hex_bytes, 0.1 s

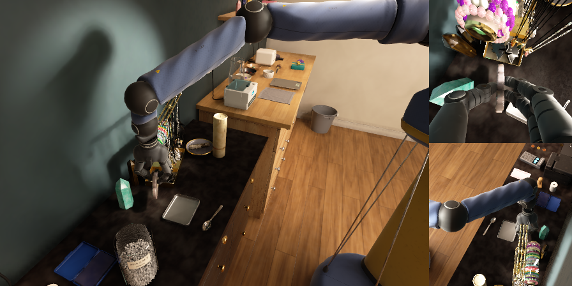R -203 624 692, -3 98 21, 100 1 9, 9, tips 0 -17 176, 15 14 178, -15 15 178. Camera 1540, 1 56 83, 100 -3 0

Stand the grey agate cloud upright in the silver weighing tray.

78B8EB8057E280B8B4FFF800800800800800800800800800
